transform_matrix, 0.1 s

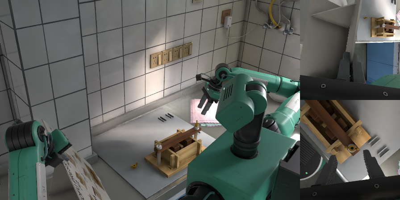R 452 -431 236, 26 27 -93, 75 -66 2, 50. L 440 366 430, 24 -57 -78, -31 -81 50, 3. Base. Camera -230 777 1048, 56 -67 -49, -76 -65 1
right matrix: 0.602 0.754 0.263 0.452 0.704 -0.656 0.271 -0.431 0.377 0.022 -0.926 0.236; gripper: 0.050
left matrix: 0.919 -0.314 0.237 0.440 -0.128 -0.809 -0.574 0.366 0.372 0.498 -0.783 0.430; gripper: 0.003
base: 0.000 0.000 0.000

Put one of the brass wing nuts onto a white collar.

right matrix: 0.602 0.754 0.263 0.452 0.704 -0.656 0.273 -0.431 0.378 0.021 -0.925 0.236
left matrix: 0.920 -0.313 0.236 0.441 -0.127 -0.807 -0.577 0.366 0.371 0.501 -0.782 0.431; gripper: 0.000
base: 0.001 -0.011 -0.046
